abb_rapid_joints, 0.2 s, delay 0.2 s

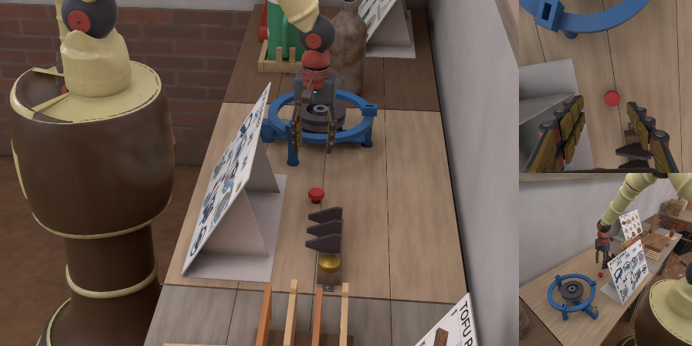R joints 27 17 34 95 1 33 -91, 508 -236 153, 0 1 -100, 90 -44 -1, 63. Torso joints 266. Base. Camera 35 -1793 1130, 18 82 -55, 97 -22 -1
MoveAbsJ [26.6,17.5,34.5,94.8,0.9,33.4,-91.1], vmax, fine, tool0;
g_MoveTo 62.5;
Set_torso [265.9];
Set_base [0.0,0.0,0.0];

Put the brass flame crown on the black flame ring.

MoveAbsJ [36.0,22.2,33.0,89.3,0.2,35.2,-97.1], vmax, fine, tool0;
